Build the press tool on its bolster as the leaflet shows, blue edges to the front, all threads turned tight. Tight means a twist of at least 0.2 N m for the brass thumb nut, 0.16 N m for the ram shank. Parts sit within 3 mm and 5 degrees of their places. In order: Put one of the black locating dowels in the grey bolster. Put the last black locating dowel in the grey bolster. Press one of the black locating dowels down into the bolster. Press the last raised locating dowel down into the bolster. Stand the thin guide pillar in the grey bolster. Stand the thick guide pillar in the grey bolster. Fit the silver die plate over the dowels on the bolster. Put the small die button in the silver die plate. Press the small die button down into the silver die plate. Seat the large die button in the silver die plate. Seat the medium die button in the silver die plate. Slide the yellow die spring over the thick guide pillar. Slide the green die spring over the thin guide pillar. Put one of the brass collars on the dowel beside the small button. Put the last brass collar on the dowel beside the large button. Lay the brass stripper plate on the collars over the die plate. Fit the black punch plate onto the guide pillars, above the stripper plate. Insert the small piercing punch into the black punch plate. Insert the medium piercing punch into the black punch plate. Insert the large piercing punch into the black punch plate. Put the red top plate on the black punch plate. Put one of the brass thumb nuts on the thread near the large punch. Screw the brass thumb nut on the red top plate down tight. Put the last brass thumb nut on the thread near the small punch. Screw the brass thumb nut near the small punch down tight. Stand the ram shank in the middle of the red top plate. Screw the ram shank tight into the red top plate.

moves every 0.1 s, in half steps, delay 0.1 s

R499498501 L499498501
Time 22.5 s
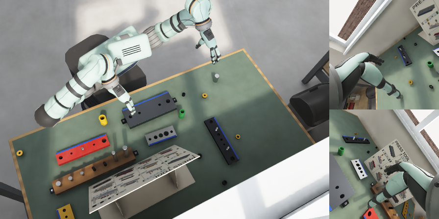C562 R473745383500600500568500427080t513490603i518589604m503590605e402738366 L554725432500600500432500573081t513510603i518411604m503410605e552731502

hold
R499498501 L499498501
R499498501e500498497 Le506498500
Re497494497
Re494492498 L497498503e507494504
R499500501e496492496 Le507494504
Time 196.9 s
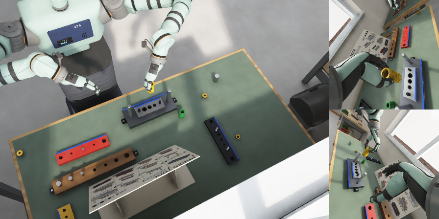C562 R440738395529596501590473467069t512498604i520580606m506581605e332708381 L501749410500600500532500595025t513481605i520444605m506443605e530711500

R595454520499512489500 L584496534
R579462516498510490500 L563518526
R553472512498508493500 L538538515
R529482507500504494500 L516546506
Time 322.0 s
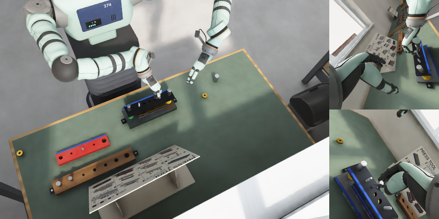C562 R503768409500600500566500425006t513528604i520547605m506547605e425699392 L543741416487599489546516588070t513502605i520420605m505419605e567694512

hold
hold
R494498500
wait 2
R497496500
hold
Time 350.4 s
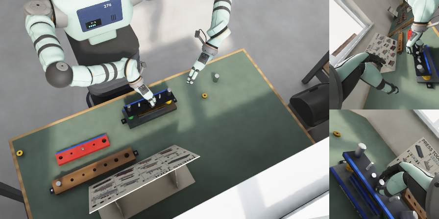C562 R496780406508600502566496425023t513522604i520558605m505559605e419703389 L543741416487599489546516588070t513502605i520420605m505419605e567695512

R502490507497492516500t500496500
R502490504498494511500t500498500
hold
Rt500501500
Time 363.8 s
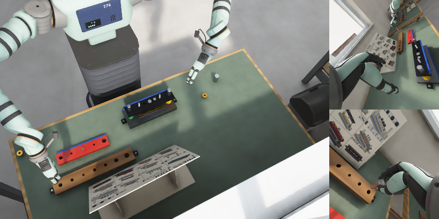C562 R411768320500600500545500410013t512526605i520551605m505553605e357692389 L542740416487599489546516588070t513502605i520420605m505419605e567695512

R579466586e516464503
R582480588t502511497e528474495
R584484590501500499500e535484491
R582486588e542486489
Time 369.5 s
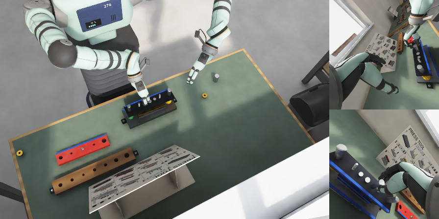C562 R491772404501600499544499410013t512526604i521551605m505553606e426683396 L543741416487599489546516588070t513502605i520420605m505419605e567695512

R497528503
R496526502
R497518500
R497514500
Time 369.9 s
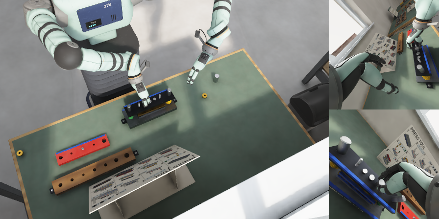C562 R491778404501600496544496410013t512526604i521551605m505553606e430687397 L543741416487599489546516588070t513502605i520420605m505419605e567695512

R496510502t502509498
R497504503t502507498i499495498m500497498
hold
Rt503508498
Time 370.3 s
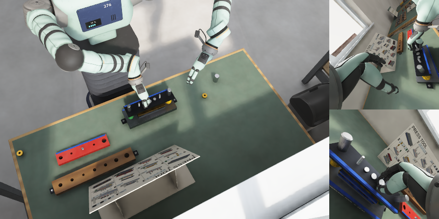C562 R491780404501600496544496410013t512526604i521551605m505553605e430689397 L542740416487599489546516588070t513502605i520420605m505419605e567695512

Rt503509498i498494499m499496499
Rt503510497i498493498m499495498
hold
hold
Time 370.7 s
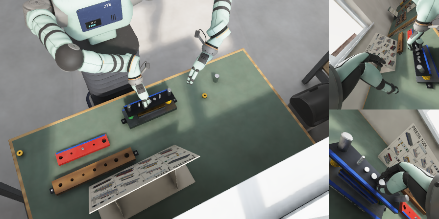C562 R491780404501600496544496410013t512527604i520551605m505553605e430689397 L543741416487599489546516588070t513502605i520420605m505419605e567695512

Rm500496499
hold
hold
Rt502505499i499496499m500498499
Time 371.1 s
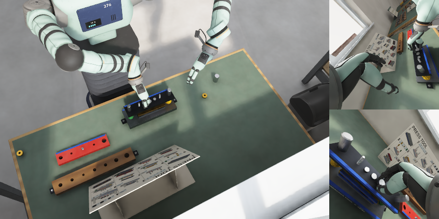C562 R491780404501600496544496410013t512527604i520551605m505553605e430689397 L543741416487599489546516588070t513502605i520420605m505419605e567695512

Rt500499500i500499500m500500499
Ri500501500m500501500
Rt500498500i500501500m500502500
Rt500497500i500502500m500502500
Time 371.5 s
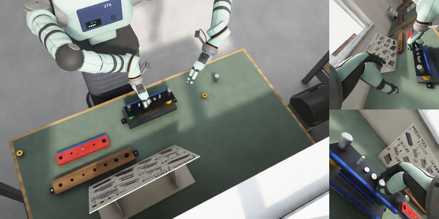C562 R491780404501600496544496410015t512526604i521553606m505554605e430689397 L543741416487599489546516588070t513502605i520420605m505419605e567695512

Rt500496500i500503499m500503499
Rt501491501i500508500m500507500
Rt501489501m500506500
Rt501489500m501503500
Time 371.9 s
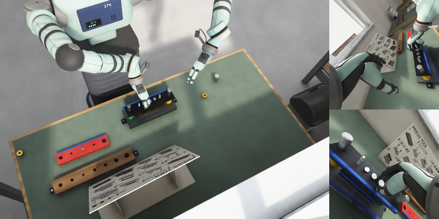C562 R491780404501600496544496410023t512523604i521558605m505560605e430689397 L543741416487599489546516588070t513502605i520420605m505419605e567695512

Rt501491500
Rt501493500
hold
R497492500t500501500
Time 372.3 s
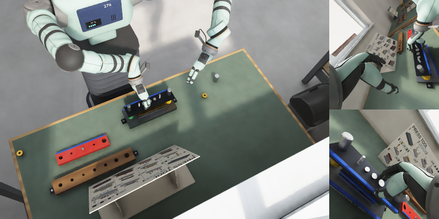C562 R491780404501600496544496410035t513513604i520561606m505561605e430690397 L543741416487599489546516588070t513502605i520420605m505419605e567695512

R497484500t500505500i499498499m500499500
R497480500t500510499i499496499m500497499
R497482500t500512499i499495499m500495499
R497486500t500500501i500501500m500501500
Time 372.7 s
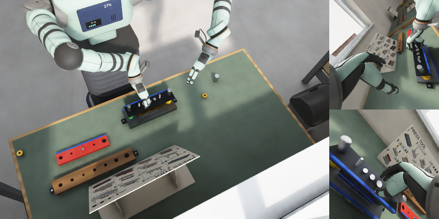C562 R491777404501600496544496410027t513519604i520559605m505559604e430688397 L543741416487599489546516588070t513502605i520420605m505419605e567695512

Ri500503501m500503501
Rt500495501
hold
hold
R494480500t500496500i500504500m500504500
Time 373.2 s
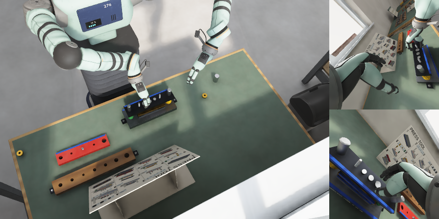C562 R491776404501600496544496410030t513518605i520561606m506561605e429687397 L543741416487599489546516588070t513502605i520420605m505419605e567695512

R488466495t500490500i500510500m500510500
R472468483t500485500i500515500m500514500
R451480468t500483500i500517500m500517500
R429498451i500512499
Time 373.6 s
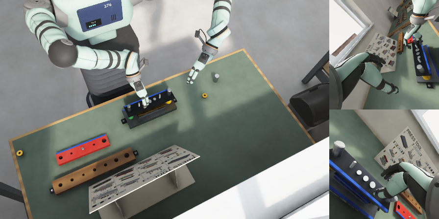C562 R488771402501600496544496410048t513509605i520570606m506570605e425683396 L543741416487599489546516588070t513502605i520420605m505419605e567695512

R414512437503502500500t500493499
R407518434e409508465
R405520435e409506473
R407520436501500501500t500499500
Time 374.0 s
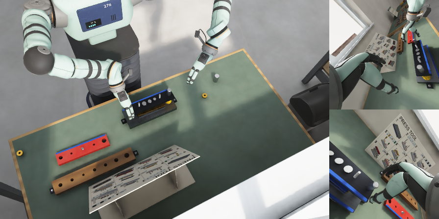C562 R471773389501600498543497410072t513497604i520582605m506582605e407683388 L542741415487599489546516588070t513502605i520420605m505419605e567695512

R407518436501502501500
R408518435
R407520434e414510501
R407520434501502501500
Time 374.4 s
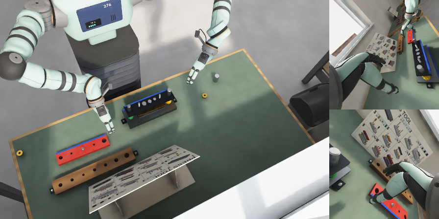C562 R450778374501600498543498410073t513496604i520582605m506582605e385686384 L543741416487599489546516588070t513502605i520420605m505419605e567695512

R408518435
R414518440501500501500e419522514
R427522449
R448532465
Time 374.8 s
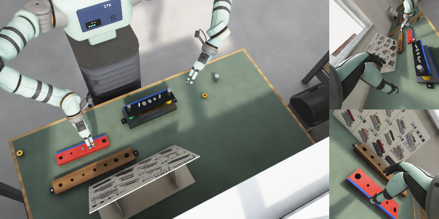C562 R433783361500600500542500409073t513496604i520582605m506582605e366689387 L542740416487599489546516588070t513502605i520420605m505419605e567695512

R469542481500502500500
R488538492
R499526499
R500510503
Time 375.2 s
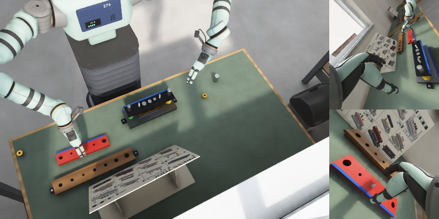C562 R423792354500600500542500409073t513496604i520582605m506582605e362695387 L542740415487599489546516588070t513502605i520420605m505419605e567695512

hold
hold
hold
hold
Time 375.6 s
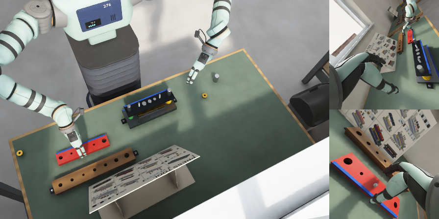C562 R423793354500600500542500409073t513496604i520582605m506582605e362696386 L542740416487599489546516588070t513502605i520420605m505419605e567694512

R500498500
hold
hold
hold
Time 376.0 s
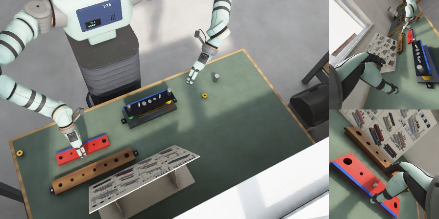C562 R423793354500600500542500409073t513496604i520582605m506582605e362696386 L542740416487599489546516588070t513502605i520420605m505419605e567694512

hold
hold
hold
R500498503
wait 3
R499508501
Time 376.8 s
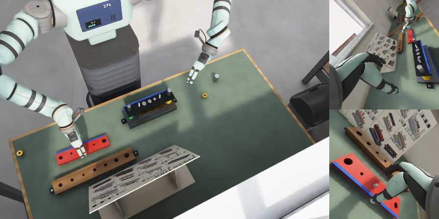C562 R423794354500600500542500409073t513496604i520582605m506582605e362696386 L542740416487599489546516588070t513502605i520420605m505419605e567694512

R500520503
R501530501
R501534501
R500528503
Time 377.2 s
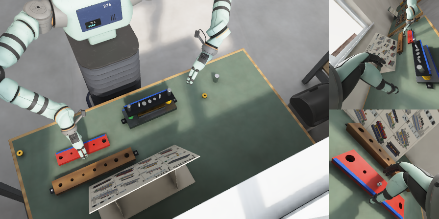C562 R423799354500600500542500409073t513496604i520582605m506582605e363700386 L542740416487599489546516588070t513502605i520420605m505419605e567694512

R499518501
R499506501
hold
hold
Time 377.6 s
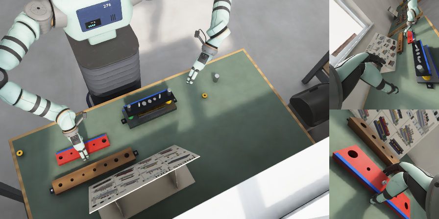C562 R423803354500600500542500409073t513496604i520582605m506582605e364704385 L542740416487599489546516588070t513502605i520420605m505419605e567694512

R499498501t500505500i500494500m500495500
hold
Rt500505500i500494500m500495500
Rt500505500i500494500m500495500
Rt500505500i500494500m500495500
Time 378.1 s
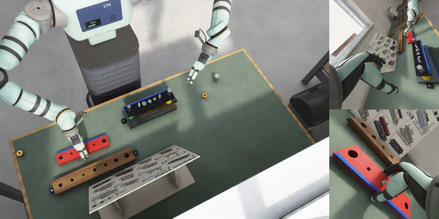C562 R423803354500600500542500409064t513501605i520577605m506578605e364704385 L542740416487599489546516588070t513502605i520420605m505419605e567694512

Rt500505500i500494500m500495500
Rt500505500i500494500m500495500
Rt500499500i500499500m500495500
Rt500501500m500499500
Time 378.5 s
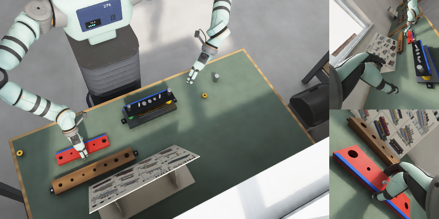C562 R423803354500600500542500409054t513505604i520571605m505572605e364704385 L542740416487599489546516588070t513502605i520420605m505419605e567694512

Rt501522498i499489499m500491498
Rt503543489i499479497m499481495
Rt506555477i498471493m499474491
Rm499474491
Rt506553476i497469492m499472490
hold
Ri498469492
hold
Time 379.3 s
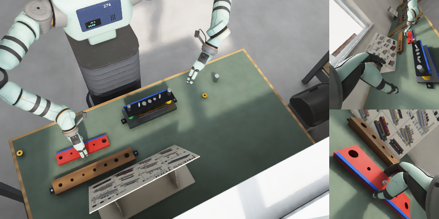C562 R423803354500600500542500409049t513508605i519570605m505570605e364704385 L542740416487599489546516588070t513502605i520420605m505419605e567694512

R499490501
R499476501e503480500
R502448504e500460503
R506418508500498500500e492440509
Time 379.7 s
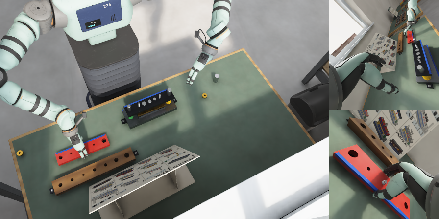C562 R423802354500600500542500409049t513508605i520570605m505570605e364703385 L542741415487599489546516588070t513502605i520420605m505419605e567695512

R519396517e497428513
R534388528e507424514
R552402541e522438509
R570418548e544452501
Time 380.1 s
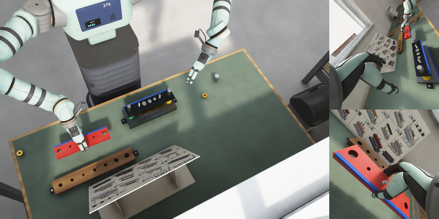C562 R428782357500600500543500409049t513508605i520570605m505570605e363688388 L542741416487599489546516588070t513502605i520420605m505419605e567694512

R583434557500498500500e568460496
R589456565e582472492
R591466567e593480494
R592472568e602486499
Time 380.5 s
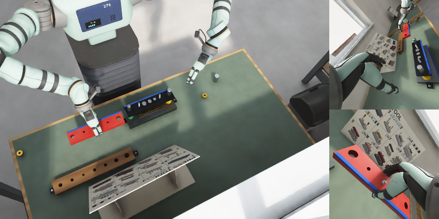C562 R445769369500600500543500410049t513508605i520570605m505570605e376679387 L542741415487599489546516588070t513502605i520420605m505419605e567694512

R592474568e605484508
R591476569e606484516
R589476568500498500500e601488522
R591474567e597490529
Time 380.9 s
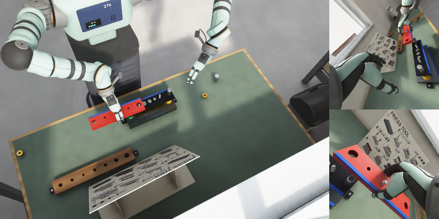C562 R466765384500600500543500410049t513508605i520570605m505570605e399675389 L543741415487599489546516588070t513502605i520420605m505419605e567694512

R588474567500498497500e593492537
R585476564e585494540
R574480555e573500538
R555488543e556506531
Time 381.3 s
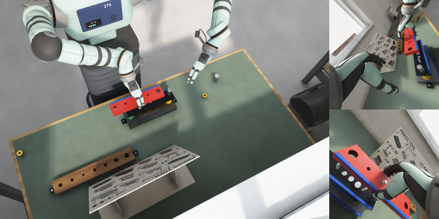C562 R484761397500600500544500410049t513508605i520570605m505570605e420673397 L543741416487599489546516588070t513502605i520420605m505419605e567694512

R537502530501498499500e541514520
R519522517
R508528509
R500522503
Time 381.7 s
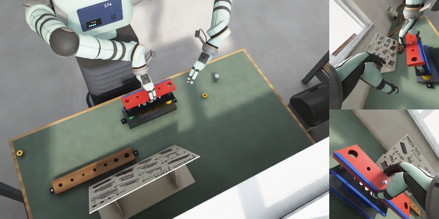C562 R496763406500600501545501411049t513508605i520570605m505570605e430676402 L543741416487599489546516588070t513502605i520420605m505419605e567694512

R496512502
hold
hold
hold
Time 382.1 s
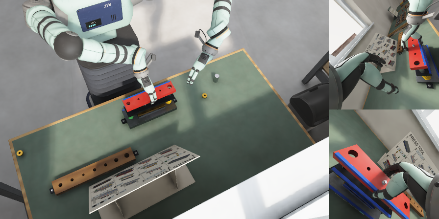C562 R497767406500600501545501411049t513508605i520570605m505570605e431679401 L543741415487599489546516588070t513502605i520420605m505419605e567694512

R497494500
R497494500
hold
hold
hold
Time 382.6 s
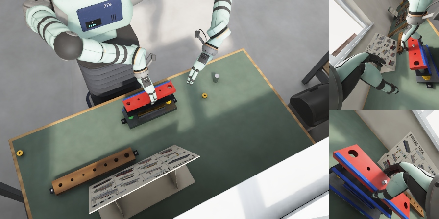C562 R497767406500600501545501411049t513508605i520570605m505570605e431679401 L543741416487599489546516588070t513502605i520420605m505419605e567694512

hold
hold
R496492502
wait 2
R496494502499500501500
R496494504499502504500
hold
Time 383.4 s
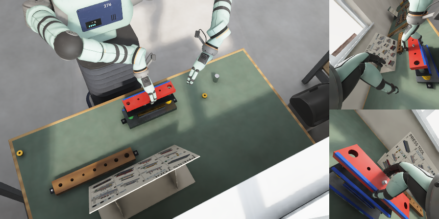C562 R497767406499600500545501410049t513508605i520570605m505570605e431679401 L543741416487599489546516588070t513502605i520420605m505419605e567694512

hold
R497496500
R497502500
R496504502
